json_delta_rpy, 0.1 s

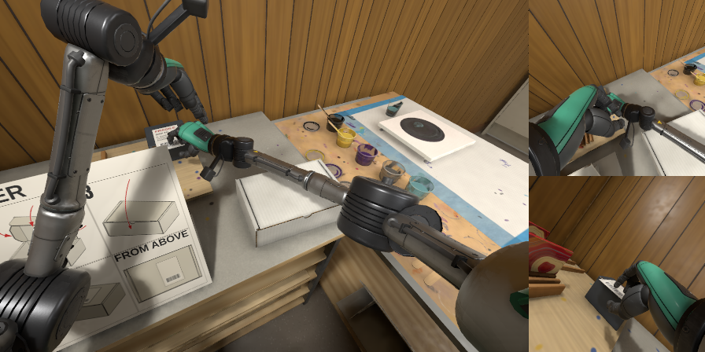R 691 97 89, 46 57 -68, 45 51 73, 17, tips 15 24 124, 15 69 126, 6 43 74, -10 40 66, -21 39 60. L 534 2 279, 6 -39 -92, -99 -13 -1, 0, tips 15 -37 125, 16 -57 126, 6 -43 74, -10 -40 66, -22 -40 59. Base. Head -13 40. Camera 129 -20 516, 67 -18 -72, -23 -97 2

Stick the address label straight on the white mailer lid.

{"right": {"position": {"x": 3.9, "y": 4.4, "z": -0.6}, "grip": 0.18}}
